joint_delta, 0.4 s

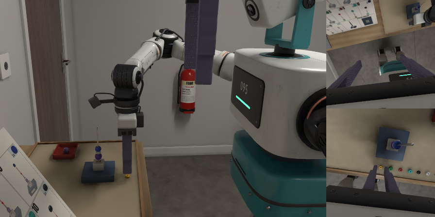R joints 107 36 -109 111 -80 77 -113, 415 -134 46, 0 0 -100, 8 -100 0, 23. L joints 155 33 -102 100 -32 104 -111, 277 126 371, 0 0 -100, 0 -100 0, 128. Torso joints 349. Base. Camera 361 628 453, -5 -95 -29, -100 5 2

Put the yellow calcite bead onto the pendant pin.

R476497487499474481505500 B500500500
